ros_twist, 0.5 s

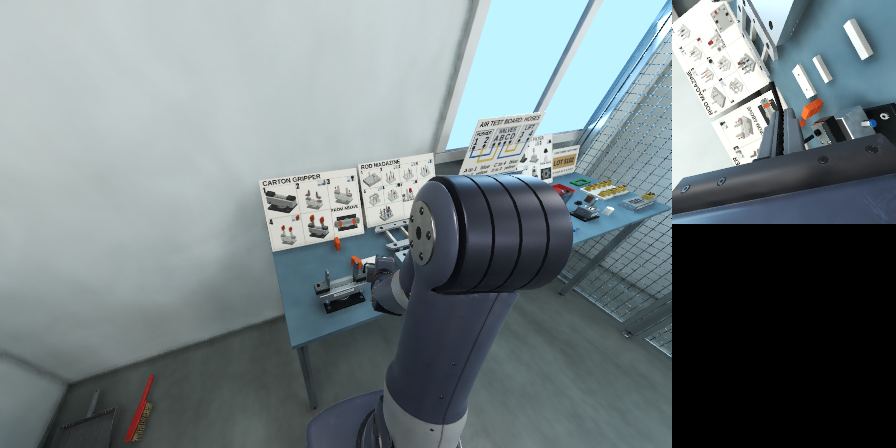R 460 -109 1001, 81 -29 -51, -48 17 -86, 4. Base. Camera 24 134 1550, 76 -17 -62, -22 -98 0

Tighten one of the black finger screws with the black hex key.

twist: {linear: {x: 0.001, y: -0.001, z: -0.014}, angular: {x: 0.00, y: 0.00, z: -0.01}}
gripper: {position: 0.000}
cmd_vel: {linear: {x: 0.000, y: 0.000}, angular: {z: 0.000}}
